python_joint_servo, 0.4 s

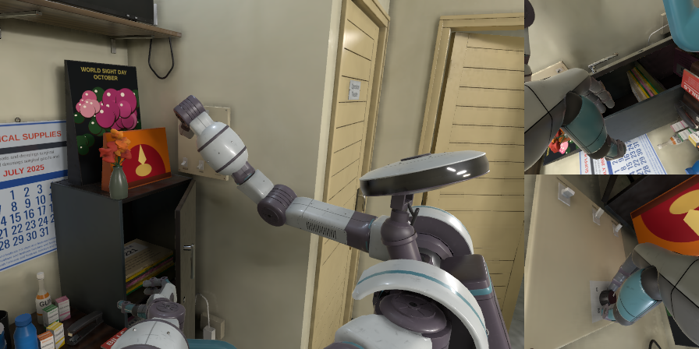R joints 111 9 -27 60 -26 -93 -104, 959 -362 1542, 33 -91 25, 61 0 -80, 15, tips 21 32 154, 23 80 155, 8 55 93. L joints 113 67 -104 124 -15 -20 17, 749 176 1094, 98 0 -20, 0 100 1, 70, tips 21 -13 153, 30 -103 155, 6 -103 154. Torso joints 471. Camera 64 792 1678, 44 -86 -24, -88 -46 5
right.servo_j([1.935, 0.165, -0.471, 1.047, -0.450, -1.621, -1.820])
right.gripper.move(0.015)
right.move_thumb(0.021, 0.032, 0.154)
right.move_index(0.023, 0.080, 0.155)
right.move_middle(0.008, 0.055, 0.093)
left.servo_j([1.971, 1.172, -1.823, 2.169, -0.267, -0.353, 0.295])
left.gripper.move(0.070)
left.move_thumb(0.021, -0.013, 0.153)
left.move_index(0.030, -0.103, 0.155)
left.move_middle(0.006, -0.103, 0.154)
torso.move(0.471)

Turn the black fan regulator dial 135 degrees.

right.servo_j([1.935, 0.166, -0.470, 1.043, -0.451, -1.612, -1.811])
right.gripper.move(0.000)
right.move_thumb(0.024, 0.063, 0.142)
right.move_index(0.027, 0.054, 0.144)
right.move_middle(0.008, 0.055, 0.087)
left.servo_j([1.972, 1.170, -1.823, 2.167, -0.266, -0.352, 0.295])
left.gripper.move(0.071)
left.move_thumb(0.021, -0.012, 0.154)
